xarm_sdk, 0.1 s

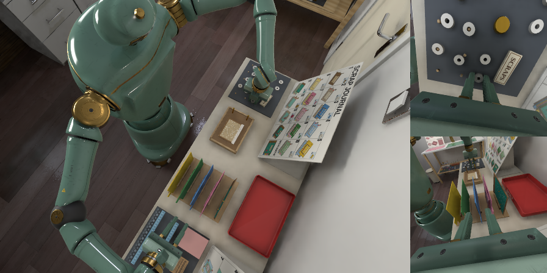R 528 -399 151, 4 87 -50, 100 -2 5, 30. L 533 204 13, -1 0 -100, 100 0 -1, 19. Base. Camera 577 -313 920, -16 27 -95, 87 50 0
right.set_servo_cartesian([528.2, -399.4, 151.2, 174.4, -60.0, 93.9])
right.set_gripper_position(233)
left.set_servo_cartesian([533.0, 203.8, 13.1, -179.7, -0.2, 90.0])
left.set_gripper_position(146)
base.move(0.0, 0.0, 0.0)

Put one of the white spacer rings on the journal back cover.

left.set_servo_cartesian([532.2, 200.4, 42.5, -179.8, -0.2, 90.1])
left.set_gripper_position(90)
base.move(0.2, -0.1, 0.0)
